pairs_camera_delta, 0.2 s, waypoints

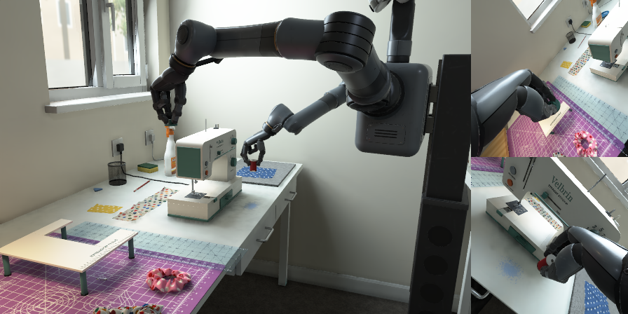R 71 21 1553, -2 97 24, -98 -6 18, 21, tips 17 26 124, 25 63 125, 6 64 124, -14 43 56. L -167 -102 1002, -1 98 21, 79 14 -60, 5, tips 17 -36 123, 25 -58 125, 6 -56 125, -14 -42 56. Base. Camera 549, 1 -97 -23

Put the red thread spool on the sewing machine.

R: position x=-17 y=-50 z=-9 rotation rx=+0.0 ry=+0.0 rz=-0.1 grip=-15 thumb thumb_x=+1 thumb_y=+14 thumb_z=-3 index index_x=-1 index_y=-7 index_z=-2 middle middle_x=+0 middle_y=-6 middle_z=-2 ring ring_x=+0 ring_y=+0 ring_z=+0 | L: position x=+13 y=-6 z=+37 rotation rx=+0.0 ry=+1.5 rz=+0.3 grip=-5 thumb thumb_x=+2 thumb_y=-18 thumb_z=-7 index index_x=-1 index_y=+9 index_z=-3 middle middle_x=+0 middle_y=+9 middle_z=-4 ring ring_x=+0 ring_y=+0 ring_z=+1 | base forward=+0 left=+0 turn_left=+0.0
